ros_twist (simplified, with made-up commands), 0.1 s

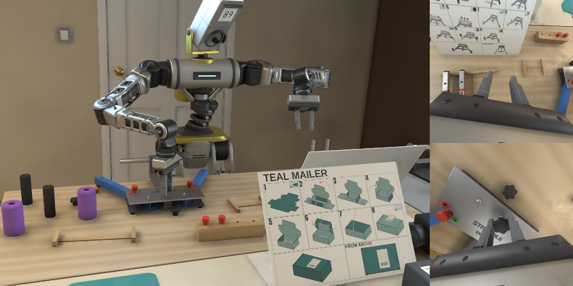R 495 -245 69, 2 1 -100, 79 -62 1, 29. L 456 276 253, 57 -15 -81, -26 -97 -1, 36. Base. Camera 1925 -550 670, -91 30 -28, 30 95 4

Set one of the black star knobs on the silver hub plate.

right_twist: {linear: {x: 0.000, y: 0.001, z: 0.000}, angular: {x: -0.02, y: 0.02, z: -2.22}}
right_gripper: {position: 0.000}
left_twist: {linear: {x: 0.000, y: 0.000, z: 0.000}, angular: {x: 0.00, y: 0.00, z: 0.00}}
left_gripper: {position: 0.036}
cmd_vel: {linear: {x: 0.000, y: 0.000}, angular: {z: 0.00}}
